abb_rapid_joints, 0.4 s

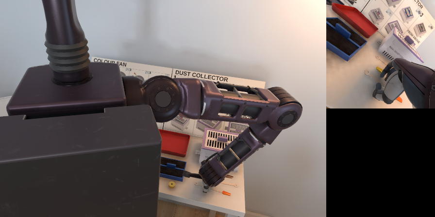R joints -30 86 -57 122 -32 -61 144, 162 -385 6, 0 0 -100, 82 -57 0, 8, tips 14 25 90, 15 54 91, 6 36 62, -8 34 55, -18 33 50. Torso joints 751. Base. Camera -360 -62 722, 81 -22 -55, -23 -97 5
MoveAbsJ [-30.4,85.6,-56.8,122.1,-32.3,-61.3,143.9], vmax, fine, tool0;
g_MoveTo 7.8;
Set_thumb [14.4,24.8,90.4];
Set_index [14.6,54.0,91.4];
Set_middle [5.6,36.4,62.0];
Set_ring [-8.1,33.9,55.3];
Set_little [-17.9,32.7,50.2];
Set_torso [750.6];
Set_base [0.0,0.0,0.0];

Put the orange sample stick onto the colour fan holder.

MoveAbsJ [-30.1,85.1,-56.7,121.5,-32.2,-60.9,143.5], vmax, fine, tool0;
g_MoveTo 7.9;
Set_thumb [14.5,24.8,90.4];
Set_index [14.6,53.9,91.3];
Set_middle [5.5,36.5,62.1];
Set_ring [-8.1,33.9,55.0];
Set_little [-17.8,32.7,50.2];
Set_base [0.0,0.2,0.0];
